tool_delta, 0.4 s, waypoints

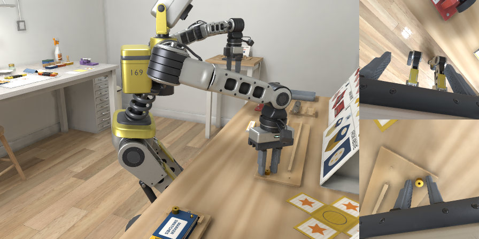R 246 412 775, 0 100 0, -95 0 -32, 29. L 247 268 1439, 0 100 0, 16 0 -99, 110. Base. Camera 435, 0 33 94, 100 -1 0

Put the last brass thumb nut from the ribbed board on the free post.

R500500499500500500479
